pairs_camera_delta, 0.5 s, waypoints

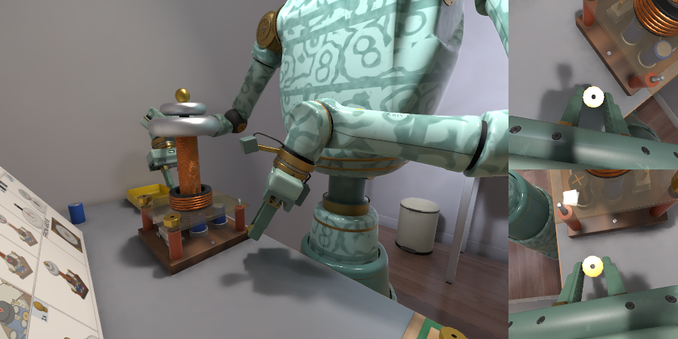R -208 57 652, 36 92 -12, -69 18 -70, 29. L 5 106 426, -45 86 25, 10 -23 97, 29. Base. Camera 1046, -2 -97 -23

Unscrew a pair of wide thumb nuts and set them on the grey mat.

R: position x=+1 y=+46 z=+11 rotation rx=+0.1 ry=+0.0 rz=+0.5 grip=-8 | L: position x=+2 y=+45 z=+11 rotation rx=-0.4 ry=+0.1 rz=-0.1 grip=-8 | base forward=+0 left=+0 turn_left=+0.0
